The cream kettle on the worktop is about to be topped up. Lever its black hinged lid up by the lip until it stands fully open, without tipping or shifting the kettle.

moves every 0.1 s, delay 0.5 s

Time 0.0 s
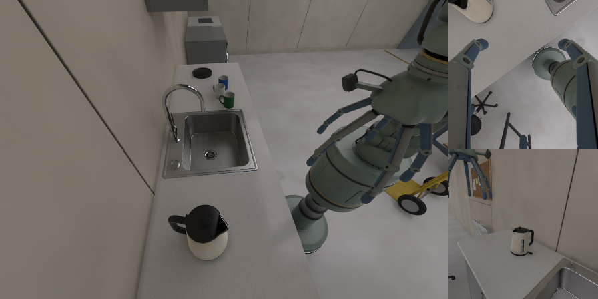C550 R573579310500600500599500510182t500400692i595469692m559581692r441581692l405469692e612506342

hold
R496502499500501501500t500506500i494502500m497495500r503495500l506502500
R489507498500501503500t500512500i489504500m493491500r507491500l511504500
R480512496500502505500t500511500i489503500m493491500r507491500l511503500
R473516494500504507500t500508500i496501500m495493500r505493500l504501500
R467521492500504508500t500505500i496501500l504501500
R462525491500504508500t500498501i494502501m497495501r503495501l506502501
R459526491500504508500t500511502i474509502m485480502r515480502l526509502
R458526490500504509500t500501499i500500499m500500499r500500499l500500499
R459526491500504509500t500509500i492503500m495493500r505493500l508503500
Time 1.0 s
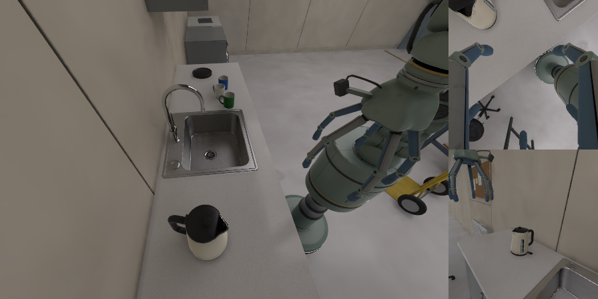C550 R565583309494600500600506507160t500414692i583473692m551570692r449570692l417473692e610508340

R458526490500504509500t500495498i513496498m508511498r492511498l487496498
R457526490500504509500t500496499
R458525491500503510500
R458526490500503510500
R458526490499504509500
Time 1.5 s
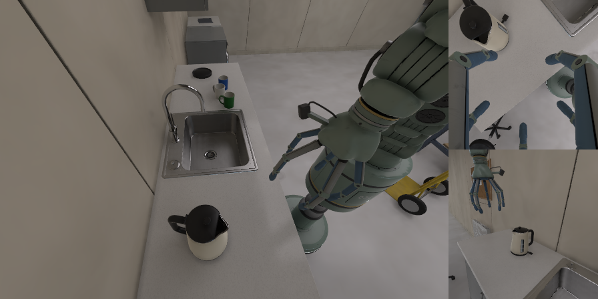C550 R544597304481598503598519500141t500420692i572477693m544561693r456561693l428477693e600516332

R457526490499504509500
R458526491500504509500
R460526491500503509500
R464524491500504509500
R468520493500504510500
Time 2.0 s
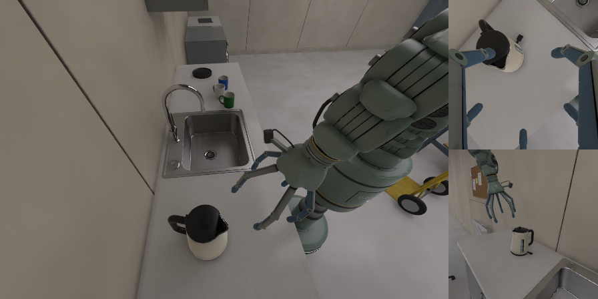C550 R521610299468594505594533493155t500416691i580474691m549568691r451568691l420474691e589526323

R473517493500503509500
R478514494499503508500
R482511495499502506500
R490506498500501504500
R495502500
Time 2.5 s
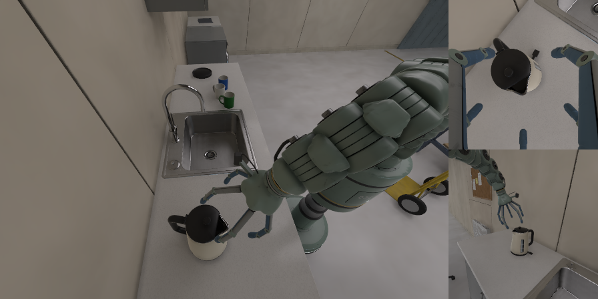C550 R500622295455589509588546487155t500416691i580474691m549568691r451568691l420474691e580539313

R499500500
hold
hold
R496507500
R492515501
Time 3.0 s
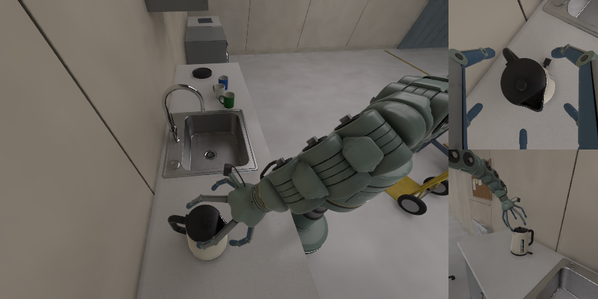C550 R492626293448585510583553484155t500416691i580474691m549568691r451568691l420474691e577545310

R490520501
R491520501
R493518500
R494514500
R497508500
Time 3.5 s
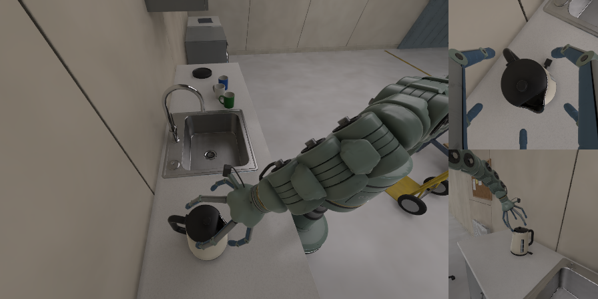C550 R491629293448585510583553484155t500416691i580474691m549568691r451568691l420474691e576547310

hold
hold
hold
Ri482506502l518506502
hold
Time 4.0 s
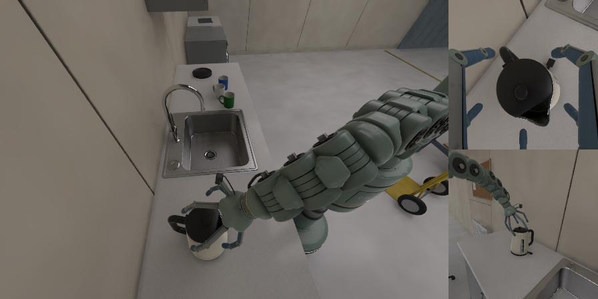C550 R487637294448585510583553484155t500416691i580474691m549568691r451568691l420474691e572553308

Ri482506502l518506502
Ri482506500l518506500
Ri482506499l518506499
Ri484505499l516505499
Ri487504500l513504500
Ri488504500l512504500
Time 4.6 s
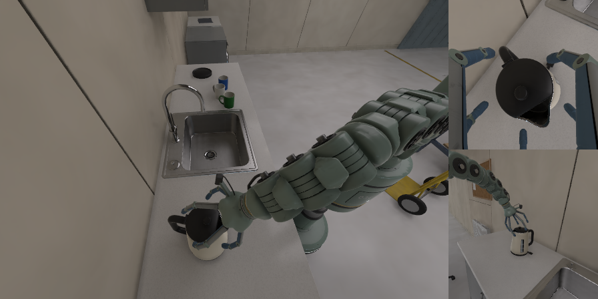C550 R487637294448585510583553484155t500416691i563479693m549568691r451568691l437479693e572553308

Ri488504500l512504500
Ri488504500l512504500
Ri488504499l512504499
Ri488504498l512504498
Ri488504498l512504498
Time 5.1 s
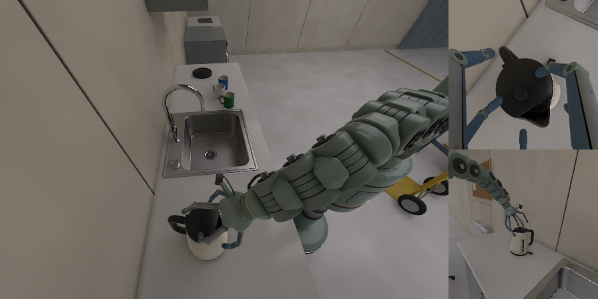C550 R487637294448585510583553484155t500416691i538488693m549568691r451568691l462488693e572553308

Ri488504498l512504498
Ri489504498l511504498
Ri487504497l513504497
hold
hold
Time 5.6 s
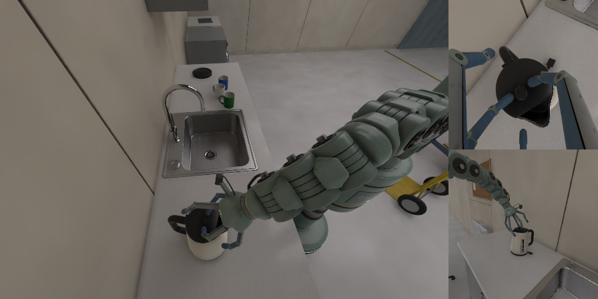C550 R487637294448585510583553484155t500416691i518494692m549568691r451568691l482494692e572553308

R500497500i490503496l510503496
R499495500
R498492500500500501500
R498490501500500502500
R497488501500500502500
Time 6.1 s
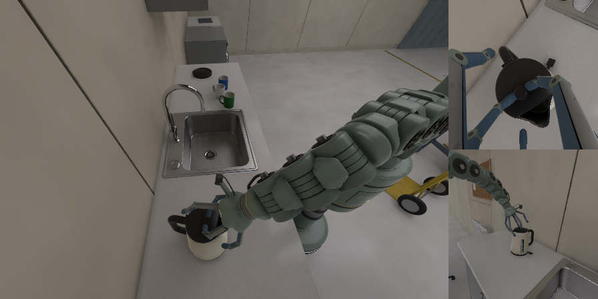C550 R487638294448585510583553484155t500416691i513496693m549568691r451568691l486495693e572553308

R495487501500500502500
R494489501501500502500
R494490501501500502500
R495492501500500502500
R496494501
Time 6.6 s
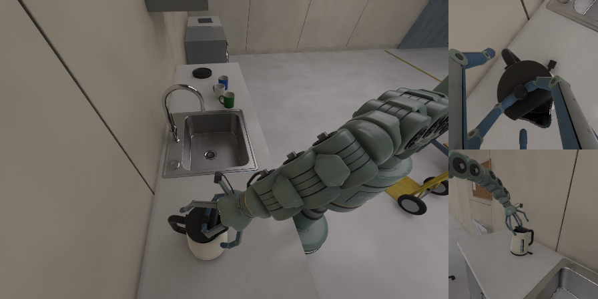C550 R486634294446584510582554484155t500416691i511497691m549568691r451568691l489496692e572552309

hold
hold
R500499500
hold
hold
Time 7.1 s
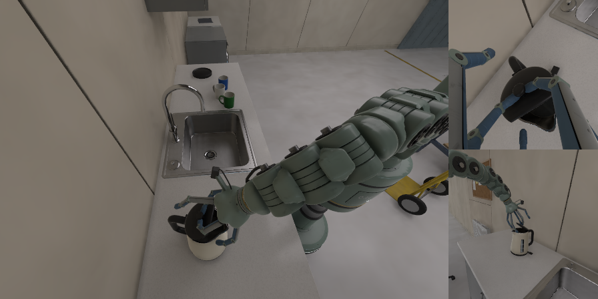C550 R483629294444582510581557485155t500416691i510497691m549568691r451568691l489497691e572551309

hold
Rt500523502m489484502r511484502
hold
Rt500519500m489484501r511484501
Rt500511498m489485500r511485500
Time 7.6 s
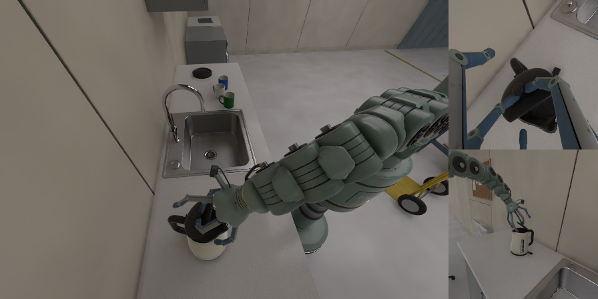C550 R482629294444582510581557485155t500416691i510497691m549568691r451568691l489497691e572551309

Rm491488499r509488499
Rm493490498r507491498
hold
hold
hold
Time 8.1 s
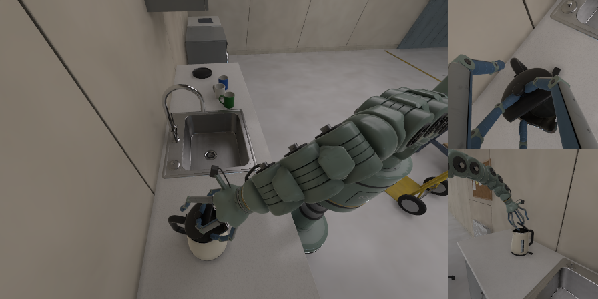C550 R482629294444582510581557485103t500443692i510497691m534547693r466547693l489497691e572551309

Ri507498498l492497499
Ri512496502l487496502
Ri515495503l484495504
Ri516495503l483495503
Ri514496501l486496501
Ri513496501l487496500
Ri513496500l487496500
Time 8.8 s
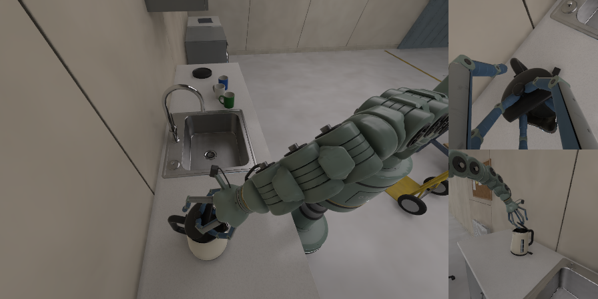C550 R482629294444582510581557485086t500446691i513496690m527537691r472538691l486495690e572551309

Ri513496500l487496500
Ri513496499l487496499
Ri513496499l488496498
Ri513496498l488496498
Ri512496498l491497498
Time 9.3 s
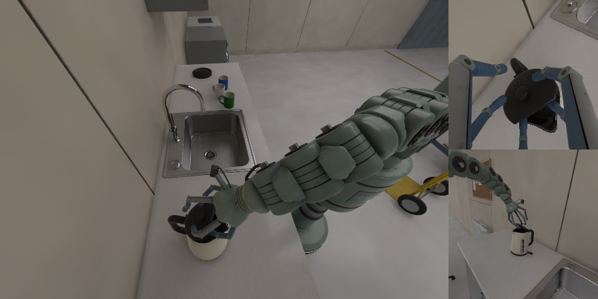C550 R482629294444582510581557485086t500446691i537488694m527537691r472538691l461487694e572551309

Rl495498499
R499498500501500501500
R498493501501500503500
R495487501501500506500
R492482502501500508500
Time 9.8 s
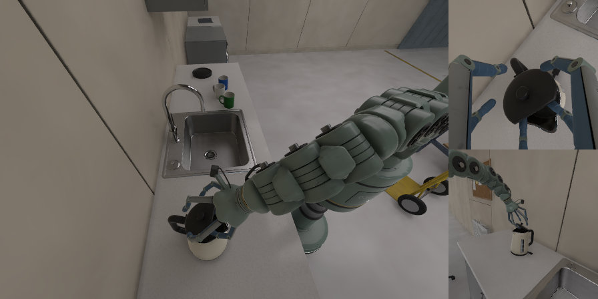C550 R482629294444582510581557485086t500446691i558481692m527537691r472538691l441481692e572551309

R488480502502500510500
R485481502502500511500
R484485503502500511500
R484487504502500510500
R486490502501500509500
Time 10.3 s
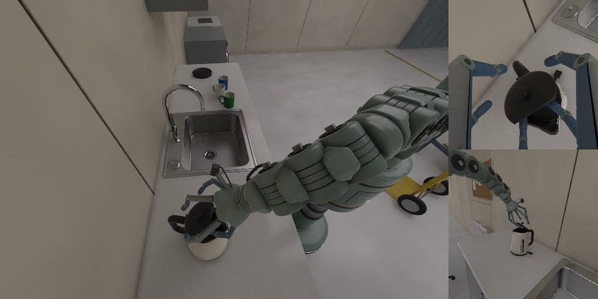C550 R481625295439578512577562485086t500446691i564479691m527537691r472538691l438480692e574549309

R489493502501500507500
R494497501
Rl499500500
Rl498499500
hold
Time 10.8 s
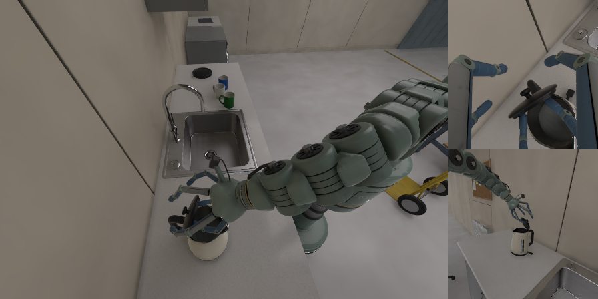C550 R472615296426565514564576488086t500446691i564479691m527537691r472538691l438480692e575549309

hold
R505494500500500501500t500493500i494502500m509512500r492511500l506502500
R512487498500500500500t500487500i499500500m512516500r489516500l501500500
R522477496500500498500t500484500i506498500m513518500r487518500l494498500
R529469494499500496500t500489500
R535465494499500494500
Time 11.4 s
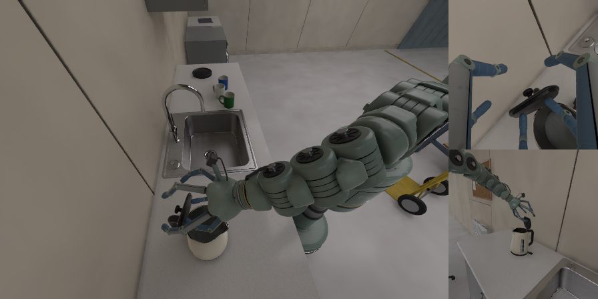C550 R470614297423562515561579488085t500446691i564479691m527537691r472538691l436479692e575549308

R537467492499500493500
R533473492499500493500
R526481494499500495500
R515490497500501497500
hold
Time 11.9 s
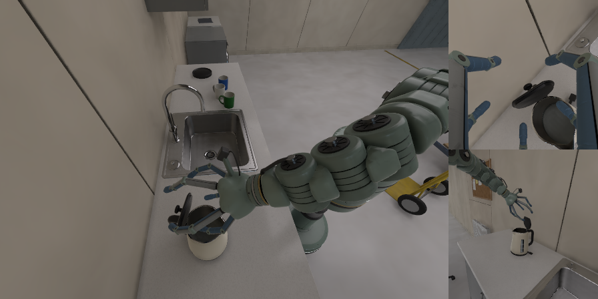C550 R480603295425564514563577488130t500429691i567478691m542557691r458558691l433478692e584538310

R500500499500500499500
hold
hold
hold
hold
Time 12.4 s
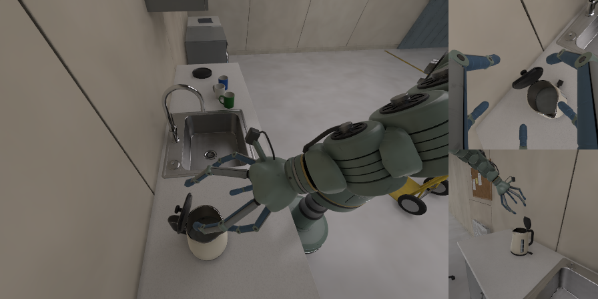C550 R493594293430570513569571487131t500428691i568478691m542558691r458558691l432478692e591530311

hold
hold
hold
hold
hold
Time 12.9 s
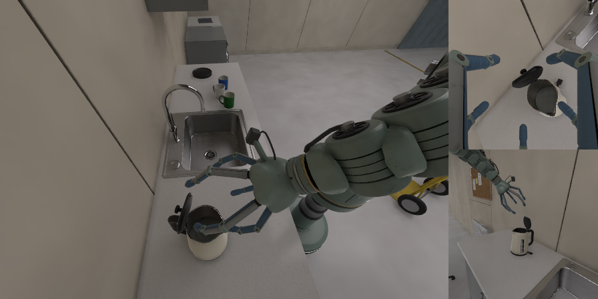C550 R493594292430571513570571487131t500428691i568478691m542558691r458558691l432478692e591530311

hold
hold
hold
hold
hold
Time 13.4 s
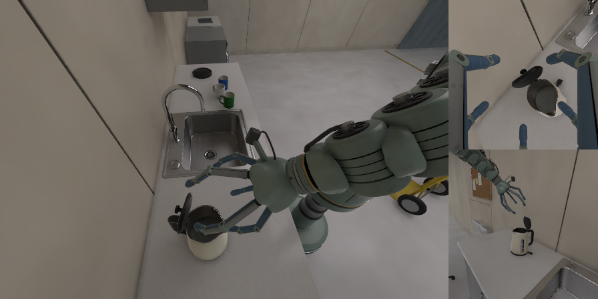C550 R493594292430571513570571487131t500428691i568478691m542558691r458558691l432478692e591530311

done
